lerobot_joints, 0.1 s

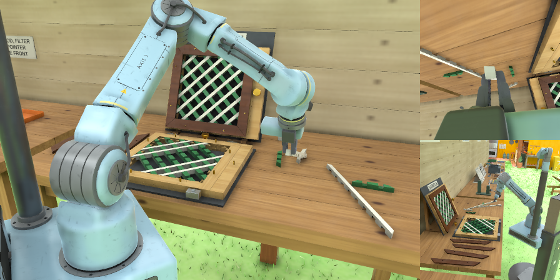R joints -42 49 -69 112 57 72 61, 577 16 162, 28 20 -94, -59 81 0, 11. Torso joints 517. Base. Camera -24 -606 524, 45 81 -37, 87 -49 0
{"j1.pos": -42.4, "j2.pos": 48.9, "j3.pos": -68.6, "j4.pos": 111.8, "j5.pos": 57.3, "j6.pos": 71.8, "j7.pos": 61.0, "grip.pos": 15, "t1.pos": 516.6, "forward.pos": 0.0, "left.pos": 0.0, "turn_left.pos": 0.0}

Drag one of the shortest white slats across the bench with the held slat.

{"j1.pos": -42.3, "j2.pos": 48.7, "j3.pos": -68.7, "j4.pos": 111.3, "j5.pos": 56.8, "j6.pos": 72.1, "j7.pos": 61.4, "grip.pos": 0, "t1.pos": 516.6, "forward.pos": -0.1, "left.pos": 0.1, "turn_left.pos": 0.0}
